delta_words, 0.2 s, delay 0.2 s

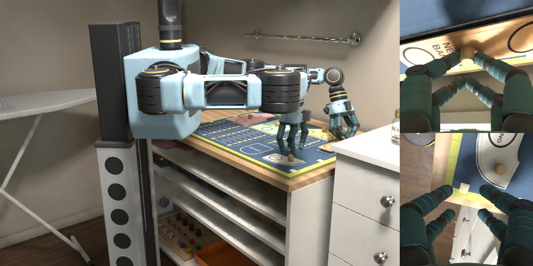R 269 419 1129, 0 100 0, 64 0 77, 32, tips 19 -24 131, 19 24 131, -19 24 131, -19 -24 131. L 505 458 1314, 13 91 -39, 94 0 33, 12, tips 19 15 130, 19 -13 131, -19 -7 129, -19 4 129. Base. Camera 506, -1 31 95, 100 4 0

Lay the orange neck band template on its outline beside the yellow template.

R right 0 close 1i500500500m500500500r500500500 L right 1 down 9 near 1 tipaway 0 open 5t500503500i500497500m500497500r500503500 B500500500
